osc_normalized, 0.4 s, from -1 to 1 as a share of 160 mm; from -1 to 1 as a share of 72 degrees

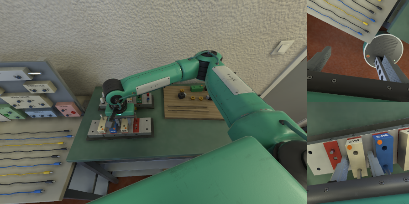R 454 1 64, 0 0 -100, 29 96 0, 39. L 382 449 289, 0 0 -100, 0 -100 0, 110. Base. Head -20 49. Camera 128 -25 559, 62 -23 -75, -34 -94 0

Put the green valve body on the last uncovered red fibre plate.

[-0.004, -0.003, 0.138, 0.000, 0.000, 0.000, 0.29, 0.000, 0.000, 0.000, 0.000, 0.000, 0.000, -1.00, 0.000, 0.000, 0.000, 0.000, 0.000]
